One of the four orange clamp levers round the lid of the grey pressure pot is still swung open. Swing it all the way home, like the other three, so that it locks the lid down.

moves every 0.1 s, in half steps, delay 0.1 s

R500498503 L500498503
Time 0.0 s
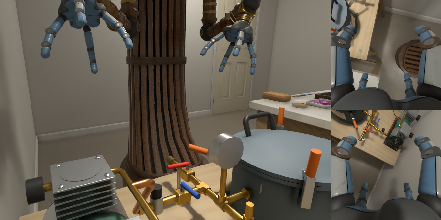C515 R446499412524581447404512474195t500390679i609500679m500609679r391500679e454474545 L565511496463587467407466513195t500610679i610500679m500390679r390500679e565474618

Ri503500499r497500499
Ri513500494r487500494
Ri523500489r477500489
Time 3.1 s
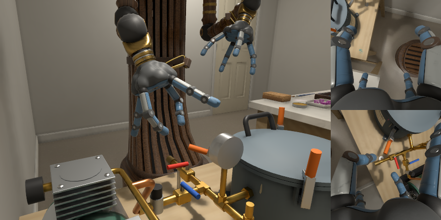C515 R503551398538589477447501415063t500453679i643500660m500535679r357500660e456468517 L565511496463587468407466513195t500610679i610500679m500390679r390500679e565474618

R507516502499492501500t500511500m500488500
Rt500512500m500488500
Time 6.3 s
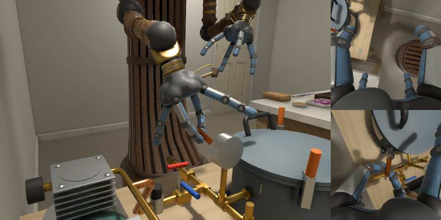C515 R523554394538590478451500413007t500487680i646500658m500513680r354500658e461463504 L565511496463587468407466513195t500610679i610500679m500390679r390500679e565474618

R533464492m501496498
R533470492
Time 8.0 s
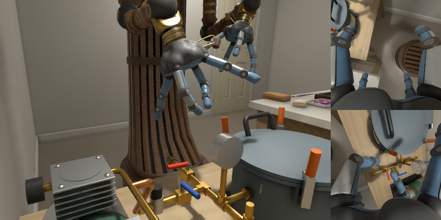C515 R521533398539590478451500413054t500462679i646500658m500536679r354500658e460467513 L564511496463587468407465513195t500610679i610500679m500390679r390500679e565474618

R467436544501498501500
R477452534m500503500
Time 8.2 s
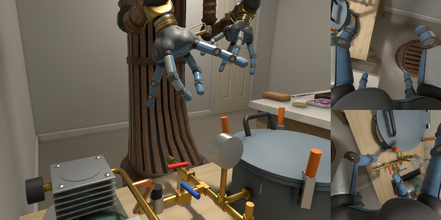C515 R516525404539590478451499413074t500452679i646500658m500547679r354500658e458469519 L564511496463587468407465513195t500610679i610500679m500390679r390500679e565474618

R486468523
R492484512
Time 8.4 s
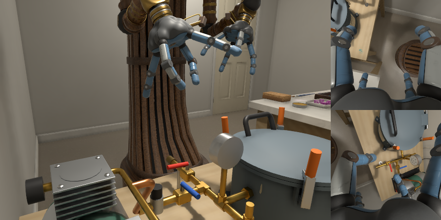C515 R514520407538590478452499412080t500450679i646500658m500550679r354500658e458470523 L565511496463587468407465513195t500610679i610500679m500390679r390500679e565474618

hold
hold
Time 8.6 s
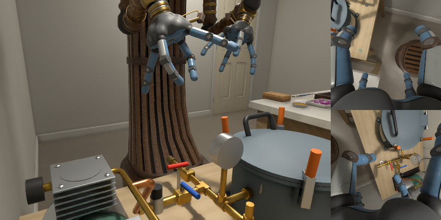C515 R513518409538590478452499412080t500450679i646500658m500550679r354500658e458470524 L565511496463587468407466513195t500610679i610500679m500390679r390500679e565474617

hold
hold
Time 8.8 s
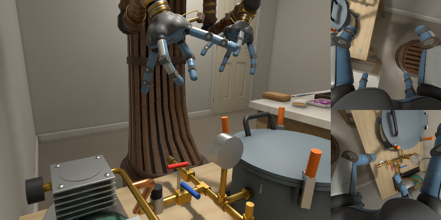C515 R513518409538590478452500412080t500450679i646500658m500550679r354500658e458470523 L565511496463587468407466513195t500610679i610500679m500390679r390500679e565474617

hold
hold
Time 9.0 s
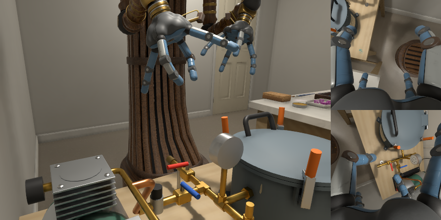C515 R513518409538590479452500412080t500450679i646500658m500550679r354500658e458470523 L565511496463587468407466513195t500610679i610500679m500390679r390500679e565474618

hold
hold
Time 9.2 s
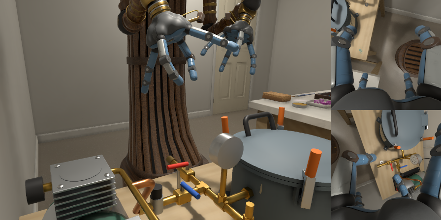C515 R513518409538590479452500412080t500450679i646500658m500550679r354500658e458470523 L565511496463587468407466513195t500610679i610500679m500390679r390500679e565474618

hold
hold
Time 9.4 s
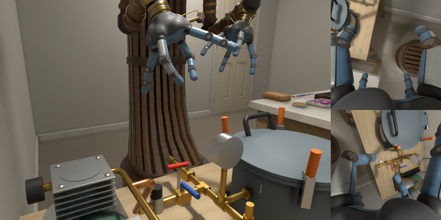C515 R513518409538590479452500412080t500450679i646500658m500550679r354500658e458470523 L565511496463587468407466513195t500610679i610500679m500390679r390500679e565474618

hold
hold
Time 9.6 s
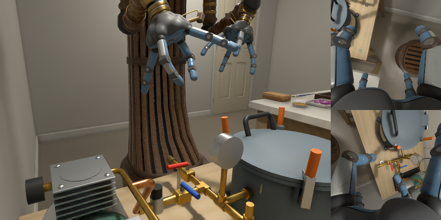C515 R513518409538590479452500412080t500450679i646500658m500550679r354500658e458470523 L565511496463587468407466513195t500610679i610500679m500390679r390500679e565474618

done
